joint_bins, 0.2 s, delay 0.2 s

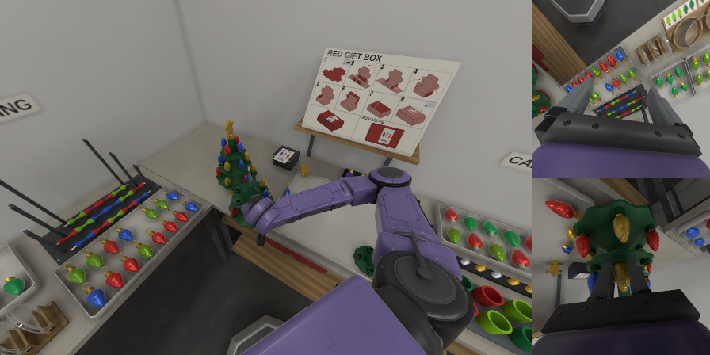R joints 72 56 88 134 -120 -104 126, 482 -175 163, 69 -12 -72, 19 98 1, 28. L joints 168 44 16 89 -10 -110 34, 475 401 424, 0 -1 -100, 21 98 -1, 94. Torso joints 752. Base. Head -28 46. Camera 122 -37 709, 61 -33 -72, -47 -88 0

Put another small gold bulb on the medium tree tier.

130 147 127 128 121 163 94 63 128 128 128 128 128 128 128 255 128 128 128 128 128 128
